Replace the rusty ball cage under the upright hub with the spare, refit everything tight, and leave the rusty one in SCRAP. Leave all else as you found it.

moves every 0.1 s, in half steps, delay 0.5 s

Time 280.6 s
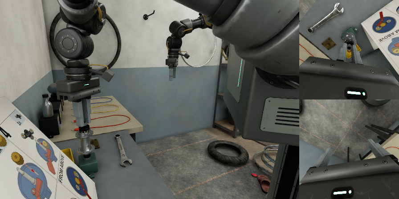C515 R536538509500600500472500404110e595448510 L453549359499600500461500408016e473462303

L500502498500618500500
L500502498498618500500e511478512
L500502498500618500500
L500502498500618500500
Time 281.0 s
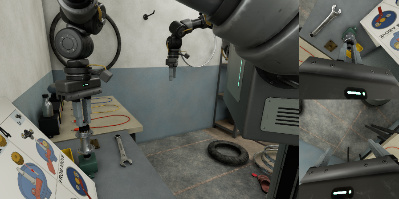C515 R536538509500600500472500404110e595448510 L453549359500600500433500426016e474460303

L500502498498620500500
L500502498500618500500e502494506
L500502500500618500500
L500502500500618500500e498504502
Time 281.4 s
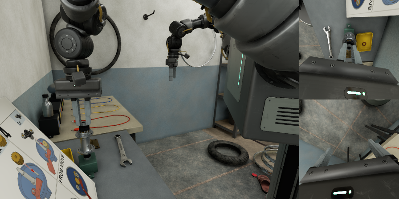C515 R536538509500600500472500404110e595448510 L453549359500600500400500503016e476456305

L500502500500618500500
L500502500500620500500e498506498
L500502500500620500500
L500502500500618500500e498504498
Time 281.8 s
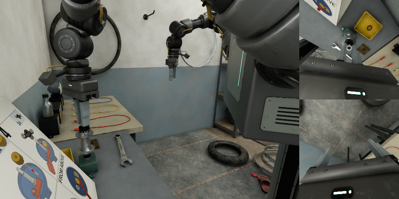C515 R536538509500600500472500404110e595448510 L453550359500600500438500579016e477454306

L500502500500618500500
L500502500500618500500e498504500
L500502500500618500500
L500502500500618498500e498502500
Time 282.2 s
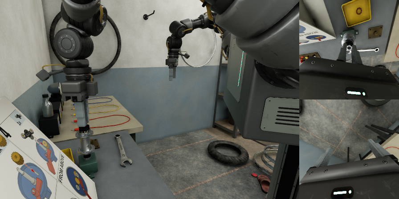C515 R536538509500600500472500404110e595449510 L453550359500600500520500598016e477454307

L500502500500618500500e498504498
L500502500500618500500
L500502500500618498500e498502500
L502502500500618498500
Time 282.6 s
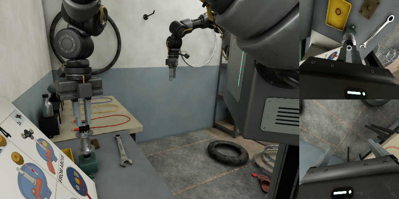C515 R536538509500600500472500404110e595448510 L453550359500600500588500548016e477454307

L502502500500614498500e498504498
L502502500500596498500
L502502500500568498500
L500502500500536498500
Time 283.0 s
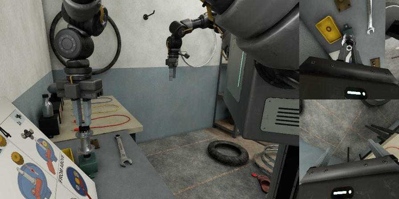C515 R536538509500600500472500404110e595448510 L453550359500600500593500464016e477454307

hold
hold
L500502500500500498500
hold
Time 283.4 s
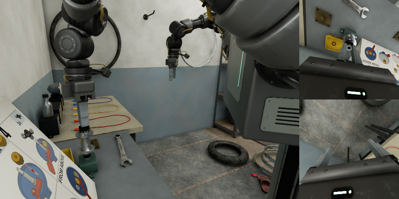C515 R536538509500600500472500404110e595448510 L453550359500600500549500413016e477454307

L500500500500500500500
hold
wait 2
L500500500500500500510
L500500500500500500508
